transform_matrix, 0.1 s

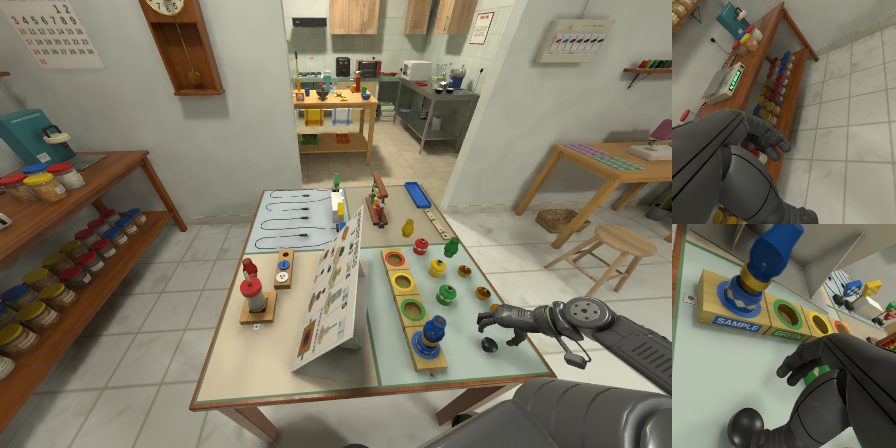R 230 -514 84, 0 0 -100, 84 54 0, 52, tips 13 7 104, 20 71 105, 5 72 105, -8 33 55, -18 32 50. L 364 480 318, 0 0 -100, -91 -41 0, 56, tips 13 -5 105, 20 -73 105, 5 -74 105, -8 -34 55, -18 -33 50. Base. Camera 130 -30 685, 72 -27 -64, -35 -94 0
right matrix: -0.543 0.840 0.002 0.230 0.840 0.543 0.004 -0.514 0.002 0.003 -1.000 0.084; gripper: 0.052; thumb: 0.013 0.007 0.104; index: 0.020 0.071 0.105; middle: 0.005 0.072 0.105; ring: -0.008 0.033 0.055; little: -0.018 0.032 0.050
left matrix: 0.413 -0.911 -0.002 0.364 -0.911 -0.413 0.003 0.480 -0.003 0.000 -1.000 0.318; gripper: 0.056; thumb: 0.013 -0.005 0.105; index: 0.020 -0.073 0.105; middle: 0.005 -0.074 0.105; ring: -0.008 -0.034 0.055; little: -0.018 -0.033 0.050
base: 0.000 0.000 0.000

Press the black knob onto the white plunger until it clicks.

right matrix: -0.499 0.867 -0.001 0.225 0.867 0.499 -0.005 -0.524 -0.003 -0.004 -1.000 0.062; index: 0.020 0.072 0.105; middle: 0.005 0.072 0.106; ring: -0.009 0.033 0.055; little: -0.017 0.032 0.050
left matrix: 0.413 -0.911 -0.001 0.364 -0.911 -0.413 0.003 0.480 -0.004 0.000 -1.000 0.318; thumb: 0.013 -0.004 0.105; index: 0.020 -0.074 0.105
base: 0.000 0.000 -0.001
